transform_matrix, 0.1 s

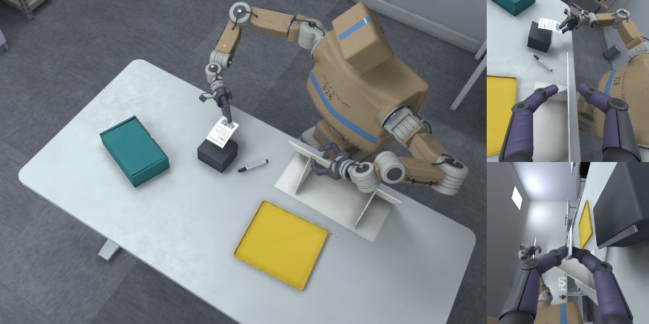R 494 -176 148, 31 95 -5, -2 -5 -100, 0, tips 0 -5 145, 0 7 146. L 397 193 311, -4 -79 -61, -79 -35 51, 30, tips 0 23 146, 0 -23 147. Base. Camera 1120 699 1602, -33 -41 -85, -83 56 5
right matrix: 0.950 -0.018 0.313 0.494 -0.313 -0.048 0.948 -0.176 -0.002 -0.999 -0.051 0.148; gripper: 0.000; thumb: 0.000 -0.005 0.145; index: 0.000 0.007 0.146
left matrix: 0.617 -0.786 -0.040 0.397 -0.499 -0.351 -0.793 0.193 0.609 0.509 -0.608 0.311; gripper: 0.030; thumb: 0.000 0.023 0.146; index: 0.000 -0.023 0.147
base: 0.000 0.000 0.000

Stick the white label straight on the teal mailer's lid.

right matrix: 0.950 -0.018 0.311 0.494 -0.312 -0.046 0.949 -0.176 -0.002 -0.999 -0.049 0.155; thumb: 0.000 0.003 0.142; index: 0.000 -0.008 0.139
left matrix: 0.617 -0.786 -0.040 0.397 -0.499 -0.351 -0.792 0.193 0.609 0.509 -0.609 0.311; index: 0.000 -0.023 0.146
